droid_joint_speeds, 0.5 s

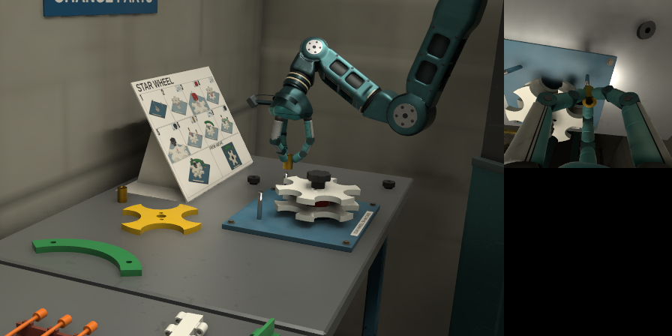R joints -27 10 111 41 -106 120, 362 222 114, 0 0 -100, 25 -97 0, 14, tips 0 -12 150, 14 8 151, -15 9 151. Torso joints 786. Base. Camera -835 1118 485, 80 -54 -26, -54 -84 5

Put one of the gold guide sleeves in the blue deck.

[0.00, -0.02, -0.06, -0.01, 0.06, -0.06, 0.82, 0.000, 0.000, 0.000, -0.002, 0.002, 0.000, 0.000, 0.000, -0.002, 0.000, 0.000, 0.000, 0.000]
